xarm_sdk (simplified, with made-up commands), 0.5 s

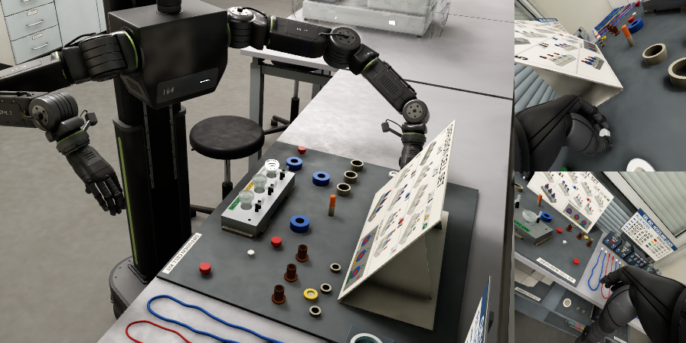R 362 -370 981, 0 0 -100, 97 26 0, 81, tips 13 -10 103, 18 89 104, 3 90 105, -11 90 102, -24 88 86. L 595 383 820, 0 0 -100, -64 76 0, 9, tips 13 -26 105, 20 -46 105, 6 -49 105, -8 -34 55, -18 -33 50. Base. Camera 1211 -694 1602, -63 55 -54, 65 76 3
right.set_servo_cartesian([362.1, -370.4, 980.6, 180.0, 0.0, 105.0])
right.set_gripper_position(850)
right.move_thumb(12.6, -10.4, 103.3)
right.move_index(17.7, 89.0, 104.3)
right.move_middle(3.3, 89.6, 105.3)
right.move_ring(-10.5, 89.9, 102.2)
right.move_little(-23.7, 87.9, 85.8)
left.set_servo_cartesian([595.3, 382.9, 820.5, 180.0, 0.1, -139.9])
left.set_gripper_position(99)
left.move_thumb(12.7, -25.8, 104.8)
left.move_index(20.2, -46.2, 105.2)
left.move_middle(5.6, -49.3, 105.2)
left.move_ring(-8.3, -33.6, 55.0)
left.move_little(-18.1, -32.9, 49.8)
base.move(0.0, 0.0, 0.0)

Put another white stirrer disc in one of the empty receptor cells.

right.set_servo_cartesian([362.6, -370.4, 980.4, 180.0, 0.0, 105.0])
right.move_thumb(12.5, -10.3, 103.3)
left.set_servo_cartesian([572.8, 389.7, 839.7, 179.9, 0.0, -140.9])
left.set_gripper_position(0)
left.move_thumb(13.9, -39.7, 101.7)
left.move_index(18.8, -40.7, 103.3)
left.move_middle(4.4, -42.8, 102.3)
left.move_ring(-8.3, -33.6, 51.2)
left.move_little(-17.0, -32.9, 46.8)
base.move(0.1, 0.0, 0.0)
